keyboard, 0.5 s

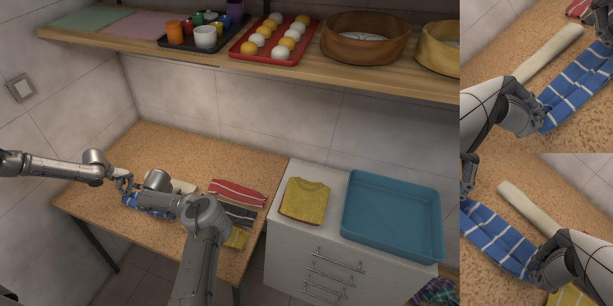R -303 952 668, -13 95 -29, 25 32 91, 0, tips 18 44 133, 26 59 135, 6 58 134, -11 47 60. L -508 953 758, -13 95 -29, -52 -31 -80, 0, tips 18 -48 132, 26 -56 134, 7 -56 134, -11 -46 60. Base. Camera 1806, -4 69 72, 100 5 0

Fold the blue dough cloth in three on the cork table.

R> d8 f14 w21 k4 j1 L> d9 f14 w19 k4 j2 middle 0 1 0
